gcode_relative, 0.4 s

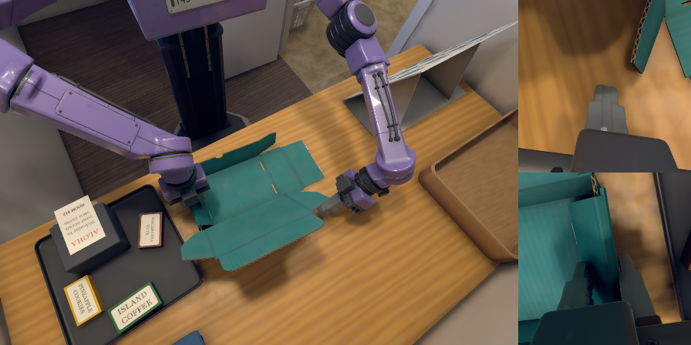R 495 -217 48, 11 2 -99, -2 -100 -2, 29. L 657 77 28, -1 -66 -76, -87 38 -32, 0. Base. Camera 748 -216 713, -35 25 -90, 46 89 7

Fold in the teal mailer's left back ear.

T1 G91 G1 X0.3 Y-1.9 Z-0.3 A0.1 B0.0 C0.4 S19.7
